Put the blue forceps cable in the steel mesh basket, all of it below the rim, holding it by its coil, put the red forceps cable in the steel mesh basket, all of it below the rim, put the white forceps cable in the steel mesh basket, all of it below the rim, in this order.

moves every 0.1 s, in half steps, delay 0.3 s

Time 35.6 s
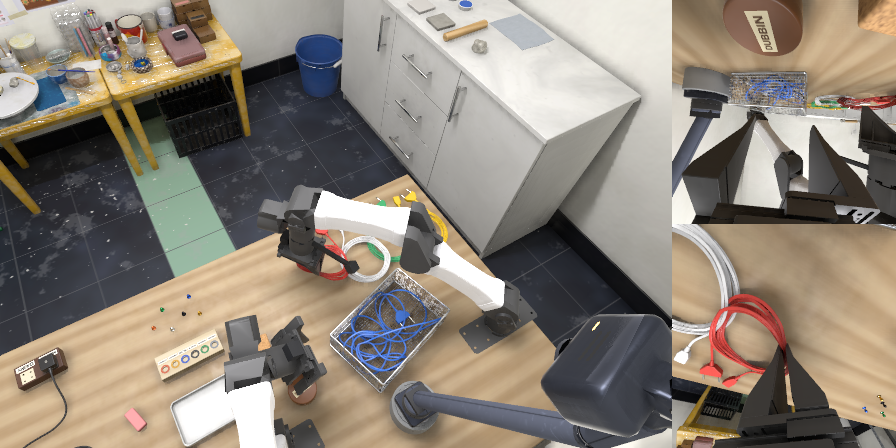C555 R492746380489599505462501408007 L495735326574554539454499589071

R505500507486506503500
R508494510478508504500
R509482512473512508500
R508474516467516515500
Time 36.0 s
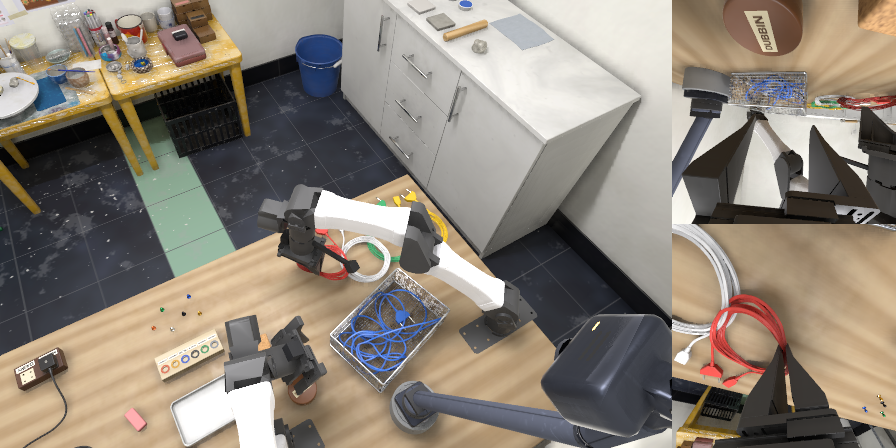C555 R492746380489599503461498408007 L495735326574554539454499589071

R510466520461520522507
R511456522455526528507
R511448522451530534500
R509440524448534542500
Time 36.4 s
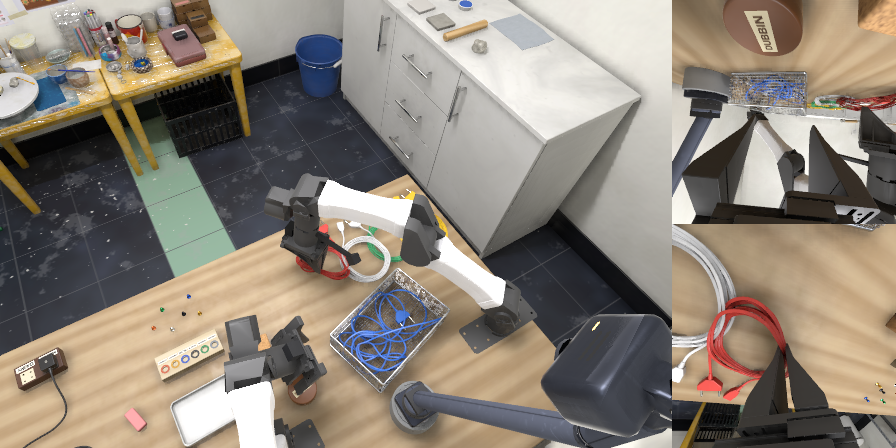C555 R493745382483597485455479413007 L495735326574554539454499589071

R507434529445538547500
R507428534445540552507
R503422535448542555500
R504412537455542556500
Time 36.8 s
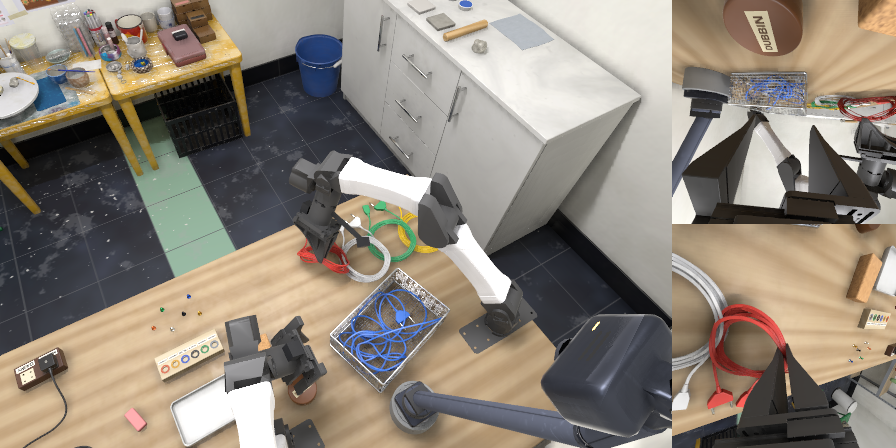C555 R495738387458582461449443436006 L495735326574554539454499589071

R505400539462538556500
R505388541466536556500
R505380541471532552500
R510372537478528547500
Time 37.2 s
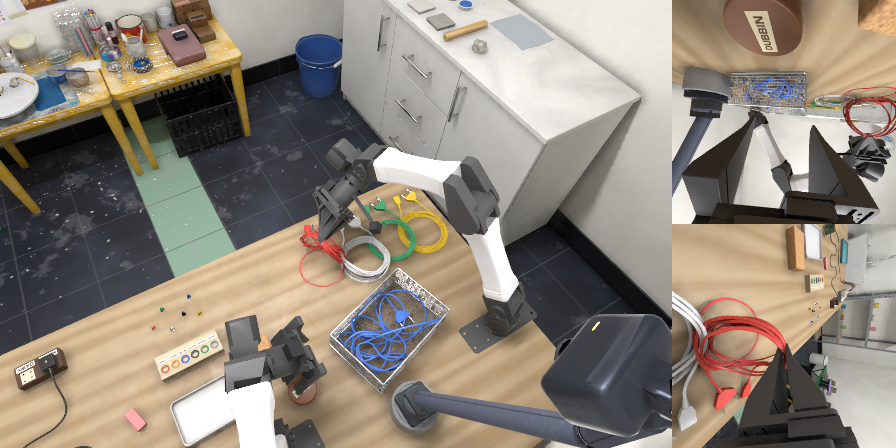C555 R495726395424549458460413472006 L495735326574554539454499589071

R512364532483524543500
R519358521487520539500
R522356513491518531500
R529356504497516525500
